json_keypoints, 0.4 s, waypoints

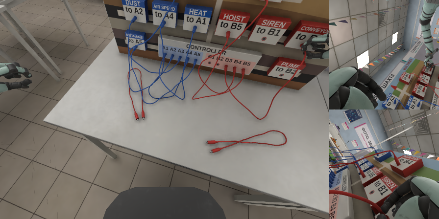R 577 -444 211, 54 44 -71, 32 67 67, 0, tips 14 31 90, 16 46 91, 6 37 56. L 413 306 261, 54 -67 -51, 3 62 -79, 6, tips 15 -26 90, 15 -53 92, 6 -36 62. Base. Head 0 46. Camera 177 -1 502, 52 0 -85, 0 -100 0
{"right": {"points": [511.9, -496.9, 296.9, 574.0, -450.4, 204.8, 580.4, -437.0, 218.1], "thumb": [13.9, 31.1, 90.0], "index": [15.6, 46.1, 91.5], "middle": [5.5, 36.7, 55.5]}, "left": {"points": [348.3, 386.8, 322.0, 413.6, 314.3, 250.9, 412.7, 298.0, 271.6], "thumb": [14.6, -25.5, 90.2], "index": [14.9, -53.0, 91.7], "middle": [5.7, -36.0, 62.1]}, "base": [0.0, 0.0, 0.000], "head": [-0.001, 0.810]}

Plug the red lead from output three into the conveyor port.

{"right": {"points": [511.3, -496.6, 297.4, 572.1, -452.5, 202.9, 580.9, -434.2, 220.9], "thumb": [15.0, 24.9, 90.6], "index": [14.6, 54.2, 91.5], "middle": [5.5, 36.2, 62.2]}, "left": {"points": [347.8, 387.0, 322.1, 413.1, 314.7, 250.8, 412.2, 298.0, 271.9], "thumb": [15.2, -25.0, 90.5], "index": [14.9, -52.9, 91.8], "middle": [5.7, -36.0, 62.3]}, "base": [0.1, 0.0, 0.000], "head": [0.001, 0.810]}
